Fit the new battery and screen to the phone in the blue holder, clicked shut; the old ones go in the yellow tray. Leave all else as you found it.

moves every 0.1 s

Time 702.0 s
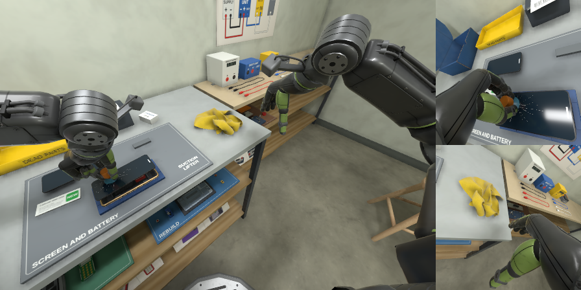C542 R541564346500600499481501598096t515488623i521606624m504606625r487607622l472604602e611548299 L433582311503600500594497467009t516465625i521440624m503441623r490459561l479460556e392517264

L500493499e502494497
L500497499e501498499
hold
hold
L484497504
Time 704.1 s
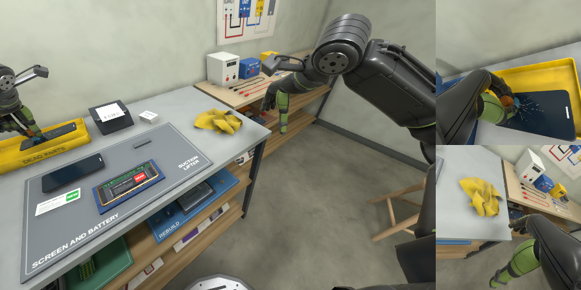C542 R541564346500600499481501598096t515488623i521606624m504606625r487607622l472604602e611548298 L353581350504600499594496466009t516465625i521440624m503441623r490459561l479460556e386532266

L479502520
L490501511
hold
hold
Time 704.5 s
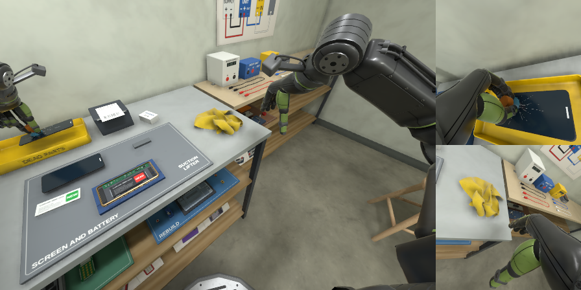C542 R541564346500600499481501598096t515488623i521606624m504606625r487607622l472604602e611548298 L347582356503600499594497466009t516465625i521440624m503441623r490459561l479460556e391535273

hold
hold
hold
L501498500500501500500
L502498500
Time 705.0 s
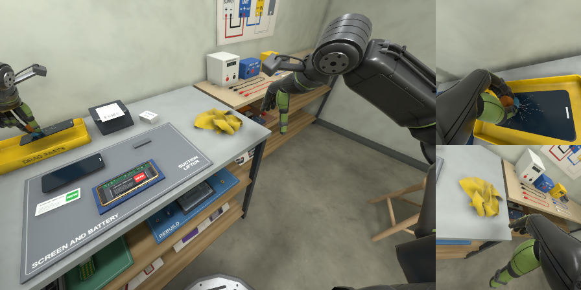C542 R541564346500600499481501598096t515488623i521606624m504606625r487607622l472604602e611548298 L347582356503600500594497466009t516465625i521440624m503441623r490459561l479460556e391535273

hold
L501499499
hold
hold
L502510499
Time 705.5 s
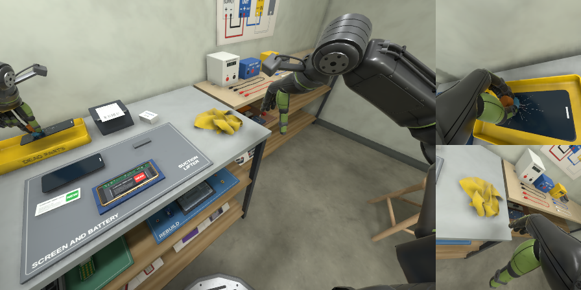C542 R541564346500600499481501598096t515488623i521606624m504606625r487607622l472604602e611548298 L348582356503600500594497466009t516465625i521440624m503441623r490459561l479460556e391535273

L504521499500499500500
L503525499e498507501
L501522500
L501515500
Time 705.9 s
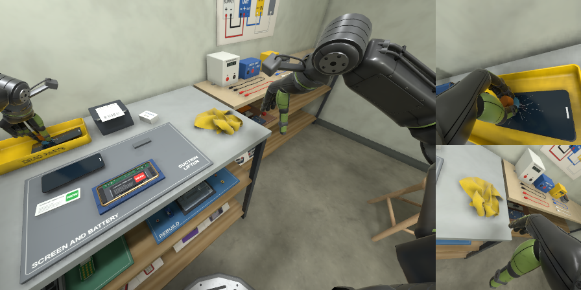C542 R541564346500600499481501598096t515488623i521606624m504606625r487607622l472604602e611548298 L349593356503600500594497466010t516465625i521440624m503441623r490459561l479460556e390538273

L501510499501500501500
L502507497503500507500
L504508497504500514500e490499487
L505507497505500517500e490502488
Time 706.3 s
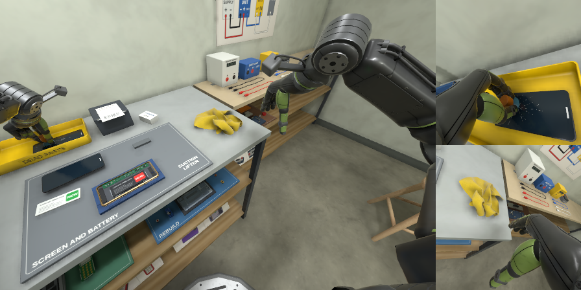C542 R541564346500600499481501598096t515488623i521606624m504606625r487607622l472604602e611548299 L349593356488599505593513466009t516464624i521440624m503440623r490459561l479460556e387538270

L505507497506500518500e491505490
L504506497507500518500i499515494e493507493
L503505497507500517500t501478492
L501500498504500511500t501479492i499517493m502513494
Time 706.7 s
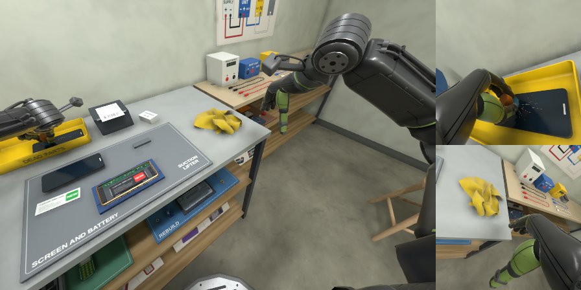C542 R541563346500600499481501598096t515488623i521606624m504606625r487607622l472604602e611548299 L350593356465593514587537469009t516463624i522439624m503438624r490459561l479460556e384539267

L499495499
L497491500498500498500i498515494
L497489500497500493500
L498490500497500491500
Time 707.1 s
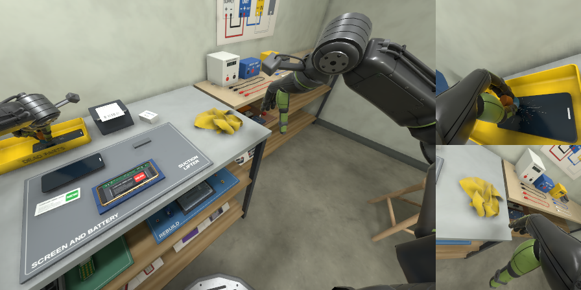C542 R541563346500600499481501598096t515488623i521606624m504606625r487607622l472604602e611548298 L350590356470595511589532468009t516464624i521440624m504439624r490459561l479460556e385538266

L498492500497500491500
L498493500497500491500
L498494500496500491500
L498494500496500490500
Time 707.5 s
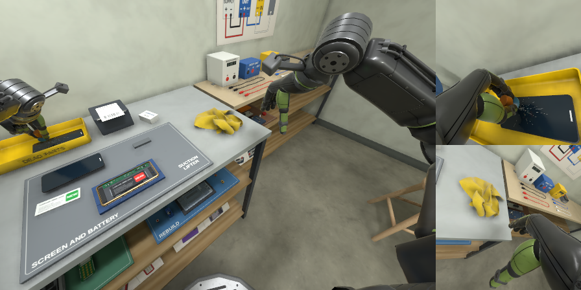C542 R541563346500600499481501598096t515488623i521606624m504606625r487607622l472604602e611548298 L349588356484598506593517467009t516464624i521440624m504439624r490459561l479460556e386538267

L498495500497500491500
L498497500499500495500
L500498500
L501498499500500500500
